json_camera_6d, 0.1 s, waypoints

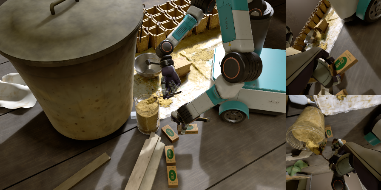R 100 2 1319, -23 74 -63, 54 63 55, 0, tips 15 41 121, 24 54 121, 6 55 123, -8 29 64, -17 31 56. L 180 154 1385, -7 77 63, 3 63 -77, 36, tips 15 -19 122, 24 -71 123, 6 -71 122, -8 -28 65, -16 -31 57. Camera 1204, -4 -69 -72
{"right": {"position": [0.100, 0.002, 1.319], "rotation": [-0.810, 0.214, 0.546, 0.540, 0.634, 0.553], "gripper": 0.000, "thumb": [0.015, 0.041, 0.121], "index": [0.024, 0.054, 0.121], "middle": [0.006, 0.055, 0.123], "ring": [-0.008, 0.029, 0.064], "little": [-0.017, 0.031, 0.056]}, "left": {"position": [0.180, 0.154, 1.385], "rotation": [0.997, 0.036, 0.068, 0.030, 0.635, -0.772], "gripper": 0.036, "thumb": [0.015, -0.019, 0.122], "index": [0.024, -0.071, 0.123], "middle": [0.006, -0.071, 0.122], "ring": [-0.008, -0.028, 0.065], "little": [-0.016, -0.031, 0.057]}}

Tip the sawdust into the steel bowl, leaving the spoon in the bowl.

{"right": {"position": [0.088, -0.003, 1.320], "rotation": [-0.671, 0.332, 0.663, 0.685, 0.620, 0.382], "gripper": 0.000, "thumb": [0.015, 0.050, 0.118], "index": [0.022, 0.048, 0.119], "middle": [0.006, 0.051, 0.120], "ring": [-0.008, 0.029, 0.063], "little": [-0.016, 0.031, 0.057]}, "left": {"position": [0.180, 0.154, 1.385], "rotation": [0.997, 0.039, 0.067, 0.028, 0.629, -0.777], "gripper": 0.023, "thumb": [0.016, -0.030, 0.119], "index": [0.023, -0.063, 0.122], "middle": [0.006, -0.067, 0.121], "ring": [-0.008, -0.028, 0.063], "little": [-0.016, -0.031, 0.057]}}
